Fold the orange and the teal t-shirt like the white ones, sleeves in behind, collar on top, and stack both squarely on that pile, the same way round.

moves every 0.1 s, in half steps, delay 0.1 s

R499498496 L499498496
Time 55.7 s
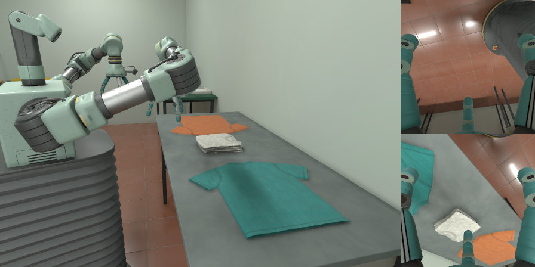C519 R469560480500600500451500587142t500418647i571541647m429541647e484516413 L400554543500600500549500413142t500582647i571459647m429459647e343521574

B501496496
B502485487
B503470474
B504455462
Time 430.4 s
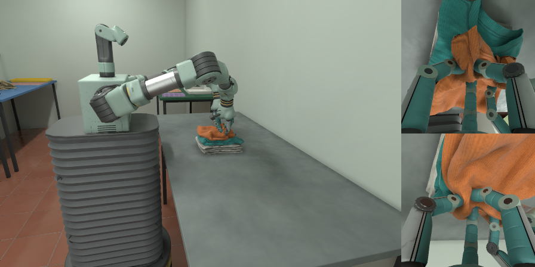C519 R532596534504596527485474595010t500488644i515502644m495511643e501515458 L530596552512596476592480468011t500514644i508493642m485497644e469534612

R499512496500498500500 L497512499
R499510498 L498510501
R499510498501498502500 L500510500501500502500
L500508500
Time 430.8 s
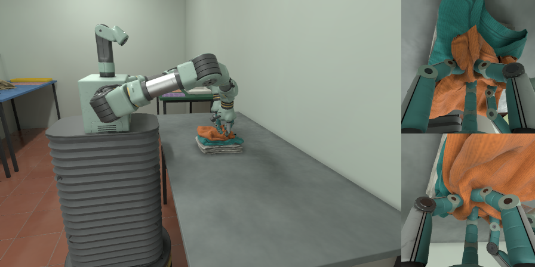C519 R533598534503596527485474595010t500488644i515502644m495511643e502516458 L530598552512596475593481468011t500514644i508493642m485497644e469535612

R497506499
hold
hold
hold
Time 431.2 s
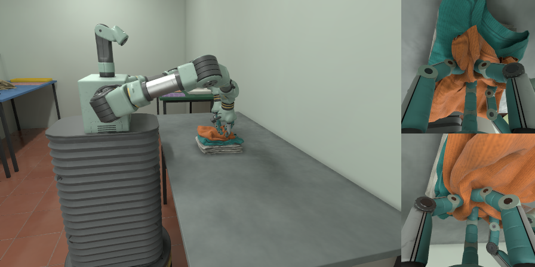C519 R533599534503596527485474595010t500488644i515502644m495511643e502517458 L530599552511596476593481468011t500514644i507493642m485497644e469536612

R497500499
Ri472491482m518481484 Lt500482490
Rt500514492i476493486m513484488 Li481514485m528510482
Rt500513493i478494488m511485490 Lt500484491i482513486m527509483
Rt500510495i482496491m508487493 Lt500487493i486511490m523507487
Rt500501500i492502498m498493499 Lt500488494i488510491m521506489
Rt500494502i500507502m490498503 Lt500491496i491508494m517504492
Rt500493502i502508502m489499503 Lt500499500i501503500m507498498
Rt500492502i505508502m488500503 L496500501500498500500t500506502i509498503m499493501
R497498499t500494501i504506501 Lt500507502i510497504m497492502
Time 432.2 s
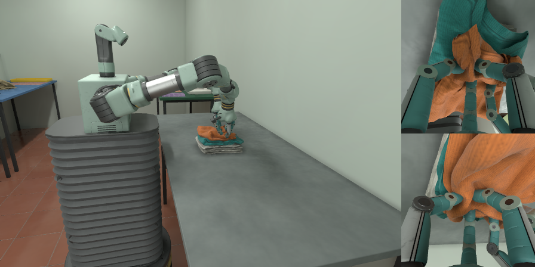C519 R533599534503596527485474595018t500482646i516507646m486510646e502517458 L530599552511596476593481468013t500515645i509492643m484497645e469536612

R497498499500498500500t500492501i506506501m491502501 Lt500508502i512495504m495491502
Rt500494500m494502500 Lt500506501i510495503m495493502
Rt500493500i506505500m493503500 L496498499t500507500i511494502m494493501
R499496498t500495499i505503499m495503499 Lt500503500i509495501
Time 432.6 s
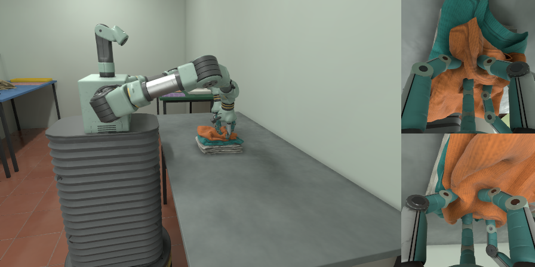C519 R533599533502596527484474595035t500474647i521514647m477511647e502517458 L530599552511596476593481469030t500524647i519489646m480489647e469536612

Rt500495499i506503499m495503499 Lt500502500i509495500m494495500
Rt500494500i506503500m499502500 L498498501t500501500i508496500m493495500
Ri502500500 L498496501t500502500i507496500
R497496499t500504499i494495498m507498498 Lt500504500i501499500m494496500
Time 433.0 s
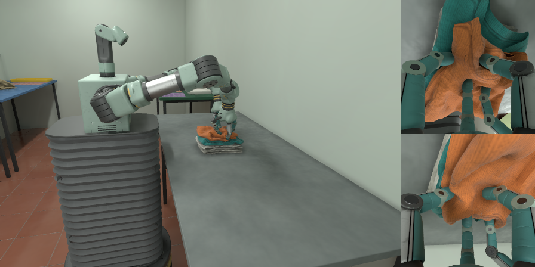C519 R533599533502596527484474595047t500468646i527517646m472514646e502517458 L530599553511596476593481469045t500528647i529484647m474484647e469536612

Rt500511497i488492496m512494496 Li497501500
R497496497t500514496i485491495m515492494 L496496501t500504500i497501500m495498500
R499496496t500507498i492495497m508496497 Lm497499500
Rt500498501i502501501m498502501 Lt500503500i501499500m496498500
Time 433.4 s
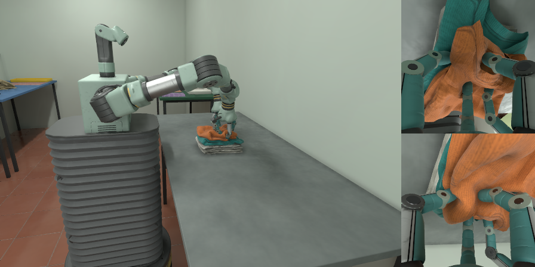C519 R533599533502596527484474595029t500476644i519511644m481510644e502517458 L530599553511596476593481468052t500532647i529483647m469481647e469536612

R499496498499498498500t500488503i512507503m487508504 L498496501m498499500
R499496498t500492503i509505503m491506503 L498496501500498500500t500503500i503499500m498498500
Rt500489501i512507502m488507502 Lt500503500i503499500
R497496497t500497501i504502501m496502501 L496494501t500503500
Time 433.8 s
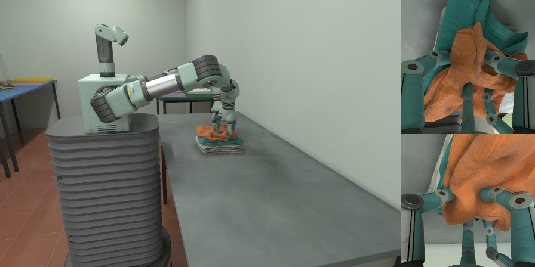C519 R533599533502596527483474595043t500470646i525515646m475515646e502517457 L530599553511596476593481469057t500535647i530482647m466480647e469535612

Rt500493500i507504500m493504500 Lt500503500i503498500m498499500
R499494496i504502500m496502500 L497494503
hold
R499492498 L499494503m501501500
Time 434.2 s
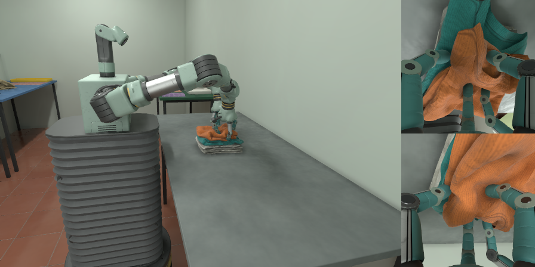C519 R533598532503596527483474595058t500463646i532519646m468519646e502517457 L530598553511596476593482469063t500538647i533481647m465479647e469535613

R499490498 L499490503m502501500
R499488498 L499488503
R501484496 L499484503
R501482496 L499482503
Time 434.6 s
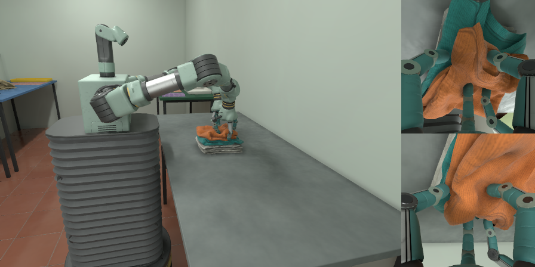C519 R534597532503596527483474595061t500461646i534519646m467519646e502516457 L530597554511596476593482469063t500539647i534480647m465480647e468535613

R503480495 L501480504
R501480497 L501478504
R503478497 L501478504
R503476497 L501476504
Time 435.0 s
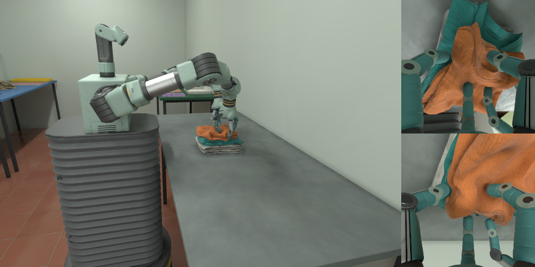C519 R534595532503596527483474595061t500461646i534519646m467519646e501515456 L530595555511596476593481469063t500539647i534480647m466480647e468533613

R503474495 L501476504
R503474495 L501474504
R503474495 L501474504
R503474495 L499474504
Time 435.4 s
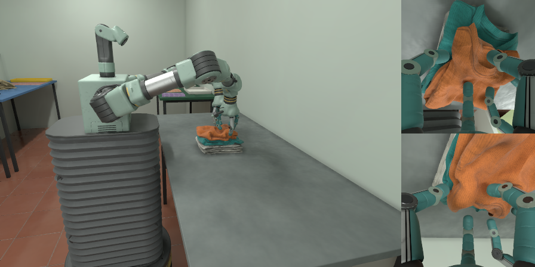C519 R535591531503596527483474595061t500461646i534519646m467519646e501513456 L531591555511596476593482469063t500539647i534480647m466480647e468531613

L499480504
R499488498
hold
hold
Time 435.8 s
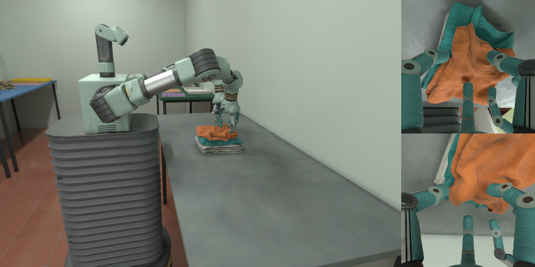C519 R536588531503596527483474595061t500461646i534519646m467519646e500512456 L531588556511596476593482469063t500539647i534480647m466480647e468529613

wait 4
R496498499
hold
R496498501
hold
hold
R498494494498496501500t500499500i501501500m499501500 L497494499501502497500t500499500i499501500m501501500
R498490488497494499500t500498500i502501500m498501500 L497490499t500498500i498501500m503501500
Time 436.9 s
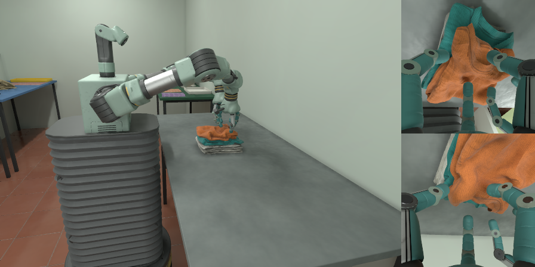C519 R536588531503596527483474595061t500461646i534519646m467519646e500512456 L531588556511596476593482469063t500539647i534480647m466480647e468529613

R499486484495490497500 L497486499503504497500t500495499i494503498m505503499
R498484482495490497500t500498500i502501500m498501500 L496484499503506497500t500497500i497502500m503501500
R497484478495490497500m498501500 L494484500503506497500t500496499i495503499m504502499
R498482475497490497500t500498500i502501500m498501500 L494484500503506497500t500493498i492505498m508505498
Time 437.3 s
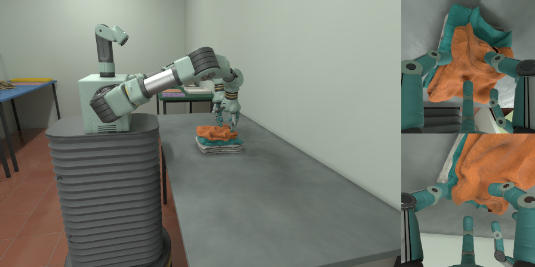C519 R536586529502597524477477595065t500459646i535520646m465520646e500511455 L531586556512597477592480467054t500535647i530483646m470482646e467528612

R497480472497490497500m498501500 L494484500503504497500t500498500i498501500m501501500
R496480468495490497500t500496500i503502500m497502500 L493482498503506497500m500500501
R496480461493486498500t500497500 L491484497507508496500
R496482455493484498500t500496500i504502500m496502500 L491488497509510495500
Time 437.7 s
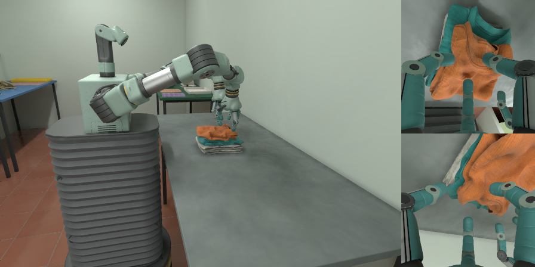C519 R536583524502597522472479594071t500456646i537522646m463522646e498509452 L530584556513597478591479463048t500532646i527485646m472484646e467526612

R494482449493482498500 L488492495513512494500t500497499i495503499m504503499
R491482444493482498500t500496500i504502500m496502500 L487496492513514494500t500497500i498501500m503502500
R488484437491482499500 L484496488512514492500t500496499i495503498m505503498
R484484432491482499500t500496500i503502500m497502500 L482498483512514492500t500490497i488507495m513507495
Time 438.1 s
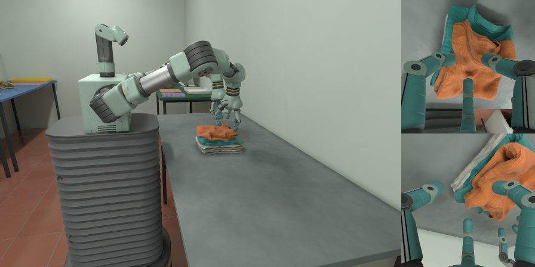C519 R535581515501598519462483591079t500452646i541524646m459524646e497507447 L529583556515597484587479456043t500530646i525486646m474485646e466524612

R481486426491482499500i503502500 L479498480512514492500t500499500i498501500m502501500
R476486426491482499500t500496500i503502500m497502500 L477498474513514494500t500494499i493504498m507504498
R474486424491482499500i503502500m497502500 L476498470513514494500t500502502i504497503m496498503
R471488423492482501500t500497500i503502500m496502500e482500443 L476498466513512494500t500498500i498501500m502501500
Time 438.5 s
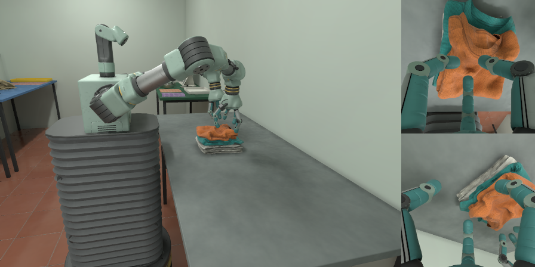C519 R532579503500599514453488587086t500448646i544526646m456525646e494504439 L526583552518598489582479447029t500524645i518490644m481489644e466521610

R471488423492482501500t500497500i503502500m497502500e481504441 L474498464513512494500t500492497i490506496m510506496
R470490426493482498500t500497500i503502500m497502500 L476498464513512494500t500501501i501499501m499499501
R471492429493482498500t500497500i503502500m497502500 L474498464513514494500t500496499i496503499m504503499
R470494434491482499500t500497500i503502500m497502500e480504452 L476498466513514494500t500503503i505497504m496498504
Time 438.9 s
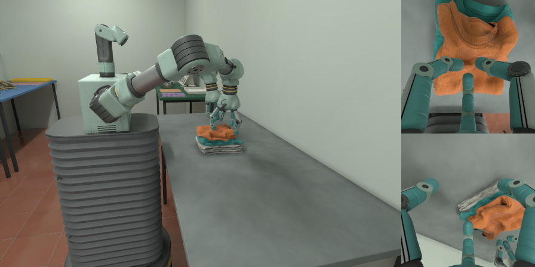C519 R528577490500600510444492582094t500445646i548528646m453528646e490504428 L522583546521598495578480440022t500522645i515491644m485491644e468518606

R473494441491482499500t500496500i503502500m497502500e483506459 L475500468513514494500t500499500i499501500m501501500
R475494447491482499500i503501500m497501500e486510463 L478500471513512494500t500493498i491505496m509505496
R477496453491482499500t500496500i503502500m497502500e487510466 L479500475513514494500t500500501i500500501m500500501
R478496457491482499500e490512470 L482498476513514494500t500495499i494503498m506503498
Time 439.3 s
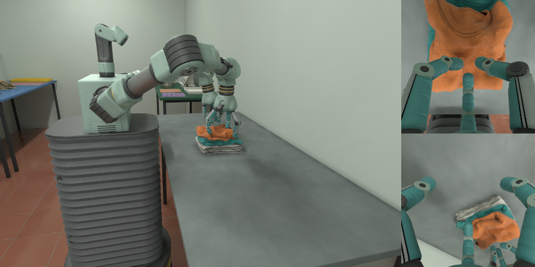C519 R523577480500600505435496576101t500441646i551529646m449529647e486504420 L519583541525597501572482433015t500518645i512493643m488493643e469515601

R479496461491482499500t500496500i503502500m497502500 L483498478513514494500t500501502i504498503m496498503
R481496466492482501500 L485500480511512494500t500497499i497502499m503502499
R486496477i502501500m498501500 L487498487509508495500t500491496i489506494m511506494
Lt500499500i499500500m501500500
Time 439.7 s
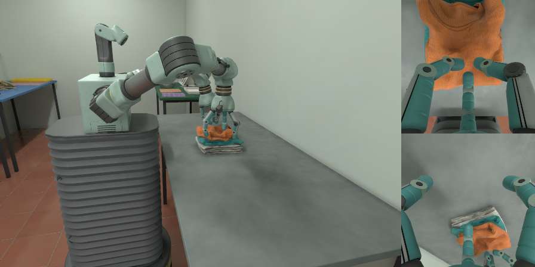C519 R520577473500600501428499569108t500437646i554531647m446531647e483505415 L517584537528596505566485426014t500517645i512493645m488493645e470513597

Lt500503502i506497503m495497503
hold
Lm494497503
R496498501
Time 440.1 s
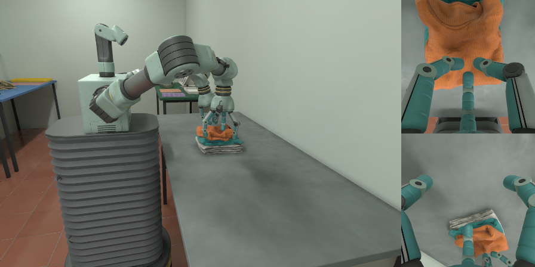C519 R520577472499600500427500568109t500437646i554532647m446531647e483505414 L516583537529595507565485425018t500518646i514492646m486492646e470512595

L498498501
hold
L499502504499500498500
L502504508501500496500
L504508511500502494500
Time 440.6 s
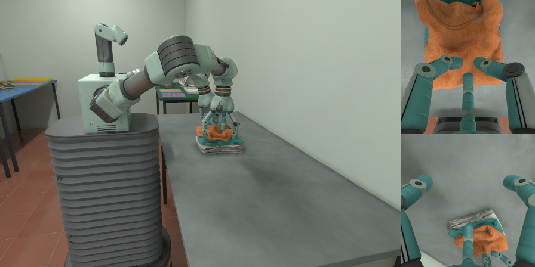C519 R520577472500600500427500568109t500437646i554532647m446531647e482505414 L516584537529595507565485425020t500518647i515491646m484491647e470512595

L506510513502502493500
L506514513502502493500
L507516515502500493500
L507518515502500493500
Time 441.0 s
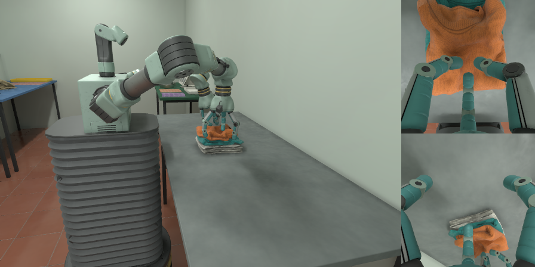C519 R520577472500600500427500568109t500437646i554532647m446531647e482505414 L518586539532594507564484425020t500518647i516491646m484491647e470513597

L504520513500500494500
L503522510501500496500
L502524508
L499526504
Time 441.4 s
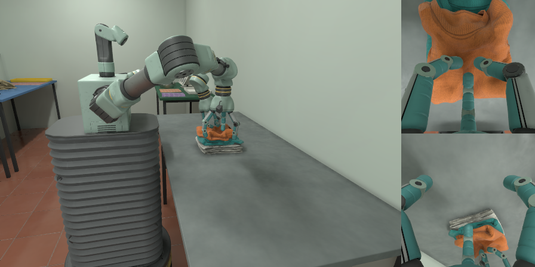C519 R520577472500600500427500568109t500437646i554532647m446531647e482505414 L519589541536593508563482425020t500518647i516491646m484491647e470515598

L499528503
L496528501
L498528501
L496526501
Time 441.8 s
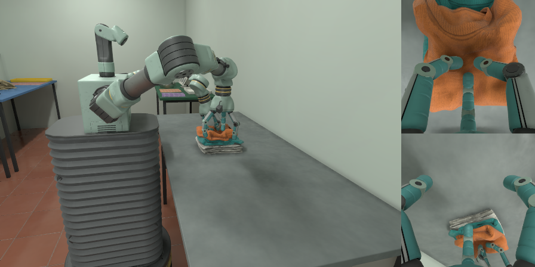C519 R520577472500600500427500568109t500437646i554532647m446531647e482505414 L520594541536593508563482425020t500518647i516491646m484491647e471518598

L498524501
L496520501
L498518501
L498514501
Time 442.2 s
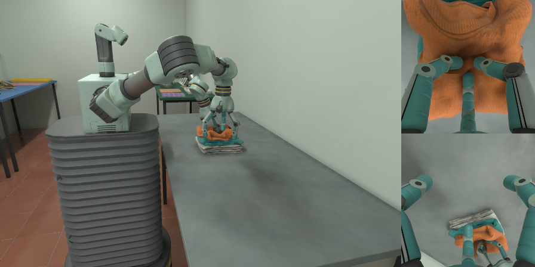C519 R520577472500600500427500568109t500437646i554532647m446531647e482505414 L519599541536593508563482425020t500518647i516491646m484491647e472521598

L498514501
L496512501
L497512503i500499500m499499500
hold
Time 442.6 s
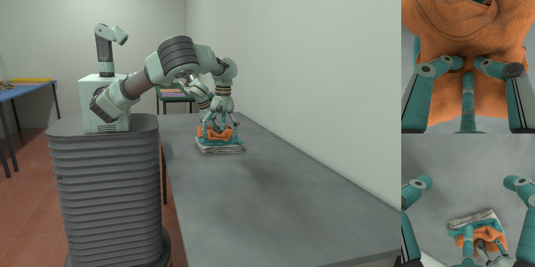C519 R520577472500600500427500568109t500437646i554532647m446531647e482505414 L520601541536593508563482425019t500518646i516492646m485492646e473522598

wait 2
Li500499501m497498502
Lt500502500i502497501m494496502
L501502502t500503500i503497501m493496502
L503500503t500504500i504496500m491495502
L505500503501500502500t500506500i506496500m490494502
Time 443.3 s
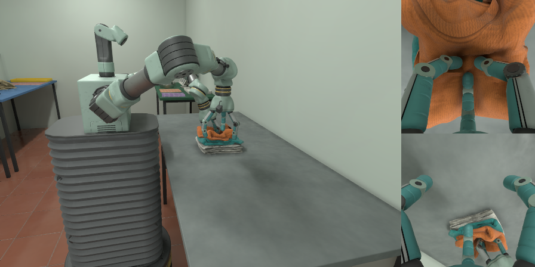C519 R520577472500600500427500568109t500437646i554532647m446531647e483505414 L519602541536593508563482425021t500519646i516491647m485491645e473523598

L506500504t500506501i506496501m489494503
L506500504499500503500t500507501i508495501m487493503
L506500504t500508501i508495501m486492503
L506500504t500509500i509495500m485492502
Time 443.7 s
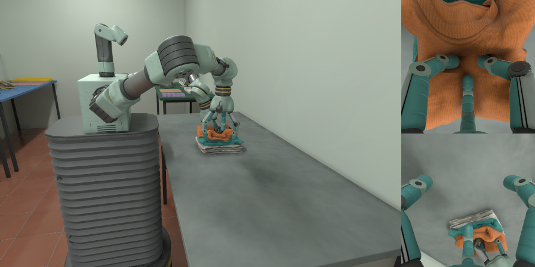C519 R520577472500600500427500568109t500437646i554532647m446531647e483505414 L521601541535593508563483425031t500525646i521488646m481489645e473523598

L506500504t500508500i509495501m485492503
L506500504501500502500t500508500i509495501m483491503
L505500503499500504500t500508500i510494501m482490503
L505502503t500507500i510495500m482490502
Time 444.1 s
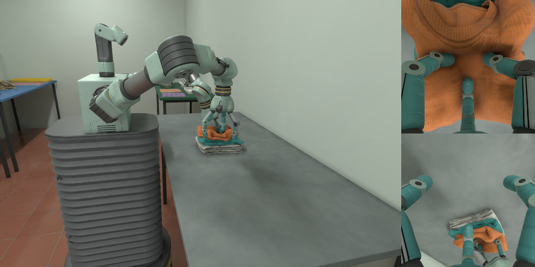C519 R520577472500600500427500568109t500437646i554532647m446531647e483505414 L522601542535593507563482425046t500533646i527484646m475486645e473523598

L505502503498500507500t500508500i510495500m480489502
L506504504498500507500i508496500m481490501
L504504505499500509500t500505500m485492502
L504504505498500507500t500502500i502499500m492496501
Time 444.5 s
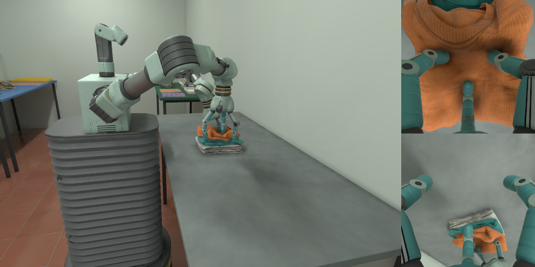C519 R520577472500600500427500568109t500437646i554532647m446531647e483505414 L524600542532595507564484425061t500540646i534480646m469482646e473523597

L503504503498500507500t500499501i499501501m497498501
L506504504498500507500i500501501
L508504504t500502501i503499501m494497502
L508504506499500504500t500505500i505498500m493496501
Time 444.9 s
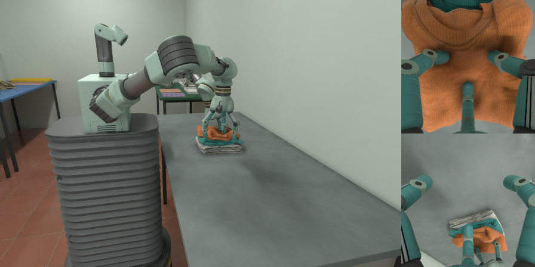C519 R520577472500600500427500568109t500437646i554532647m446531647e483505414 L524600542528596506564486425061t500539646i534480646m469482645e474524597

L508504506499498504500t500503500i503499500m494497501
L508504506499500504500t500508500i508496501m489494501
L508502506498500507500t500506500i506497501m490495501
L508504506498500507500t500512500i512494501m484491501
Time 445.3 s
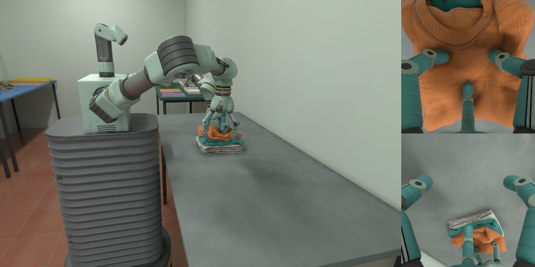C519 R520577472500600500427500568109t500437646i554532647m446531647e483505414 L526600542525597506565487425063t500541646i534480646m468481645e474525596

L506504504498500507500t500507501i509496501m487493502
L506506504500500506500t500512500i515493500m481490501
L506506504500500506500t500510500i515493500m481490501
Lt500509500i514494500m481490500
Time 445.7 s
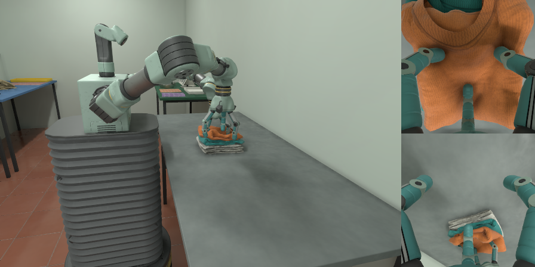C519 R520577472500600500427500568109t500437646i554532647m446531647e483505414 L527600543522597505565489425079t500550647i541476646m462478646e475525596

L501506504499500503500m483491500
Li504498500m492496500
Lt500491500i488506500m509505500
L494506502t500480498i474514497m523513495
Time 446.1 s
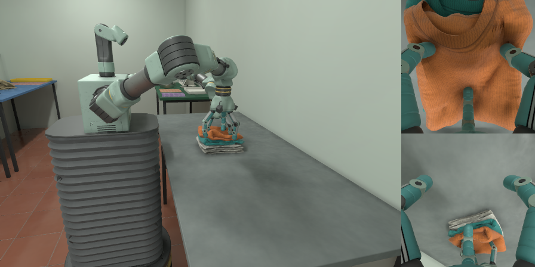C519 R520577472500600500427500568109t500437646i554532647m446531647e483505414 L529600543520598504565490425097t500558647i552471647m455474647e475525595

Lt500471496i464520492m533519490
Lt500476496m528516492
Lt500485497i484508496m515509496
Lt500493500i496502501m504502502
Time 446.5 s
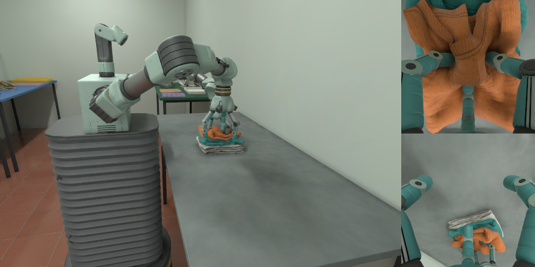C519 R520577472500600500427500568109t500437646i554532647m446531647e483505414 L528601543520598504565490425037t500533644i523488642m482490640e475526595

Lt500497501i501498503m499499504
Lt500499502i503498503m498498504
Lm498499503
Li503498502m498499502
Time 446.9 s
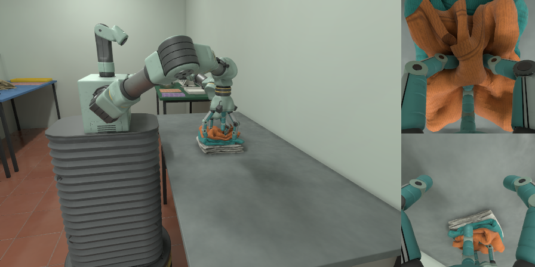C519 R520577472500600500427500568109t500437646i554532647m446531647e482505414 L528601543520598504565490425033t500529646i522488644m483490644e475526595

hold
Lm498499501
Lt500500501
Li502498502m497499502
hold
hold
Lt500499500m499499501
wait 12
Lm498499501
Lt500501500i503498501m495498501
L497500503499498498500t500507500i508495501m488493501
Lt500503500i504497501m491495501
L496500501501500497500t500511500i512493501m484491501
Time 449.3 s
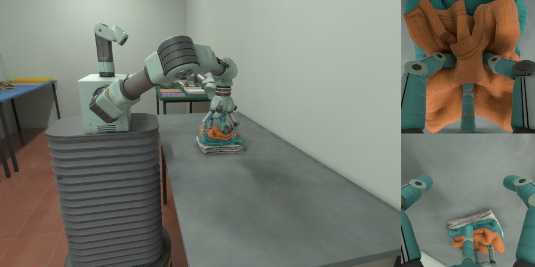C519 R520577472500600500427500568109t500437646i554532647m446531647e483505414 L528601543520598504565490425042t500532646i525485646m478487646e475526595

L496498501501500497500t500505500i507496500m489494501
Lt500513500i514492500m482490500
Lt500507500i509494500m487493500
L496500501499500498500t500513500i514492500m482490500
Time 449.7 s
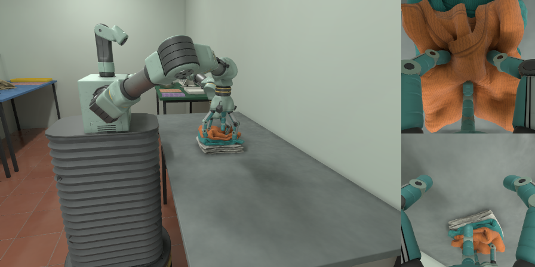C519 R520577472500600500427500568109t500437646i554532647m446531647e483505414 L528600543522598505565489425063t500541646i534481646m467481646e475525595

L496500501501500497500i511493500m485492500
Lt500511500i512493500m483491500
L494500502501500497500t500510499i511494499m483491499
Li508495499m484491499
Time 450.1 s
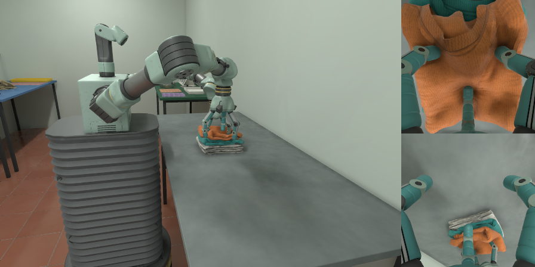C519 R520577472500600500427500568109t500437646i554532647m446531647e482505414 L528600543523597505565489425087t500552646i546473646m457475645e475525595

L494502502499500498500t500508499i507496499m484491499
L496502501499500498500t500505500m487492500
L496502501501500496500t500505501i500500501m487492500
Li496502501
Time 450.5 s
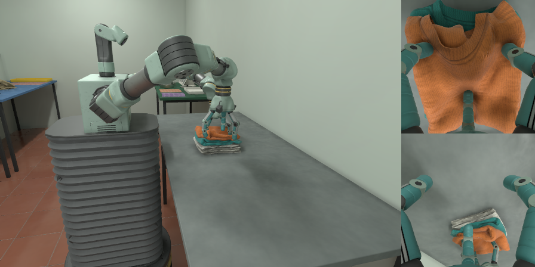C519 R520577472500600500427500568109t500437646i554532647m446531647e482505414 L528600543523597505565488425105t500560645i554469645m448471645e475525596

Lt500504501i497502501m489493500
L496504501500500500500t500502500
L499506503t500503500i502499501m489494500
L503506501499500503500t500501500i502499500m490494499
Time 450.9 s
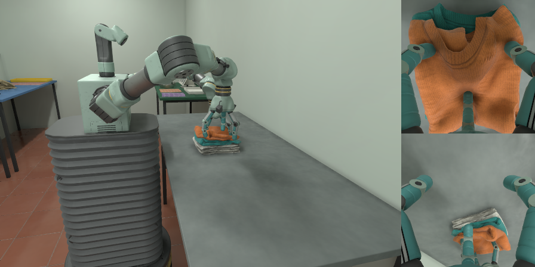C519 R520577472500600500427500568109t500437646i554532647m446531647e482505414 L528599543524597505565488425109t500564646i551470646m445468646e474524596

L505508503499500504500t500503500i504498500m490494499
L505508503499500504500
L505506503499500504500t500504500i504498500m490494499
L503506503i503498500
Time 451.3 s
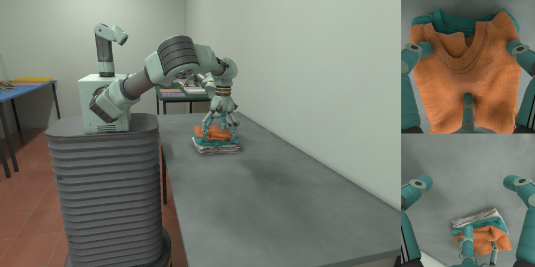C519 R520577472500600500427500568109t500437646i554532647m446531647e483505414 L529600543521598504565490425116t500567646i554468647m441466646e475525595

L503506503499500503500t500505500i505498500m490495498
L506506504501500502500t500501500
L506506504499500503500t500502500i505497500m492496498
L505506503499500503500i503498500m494497499
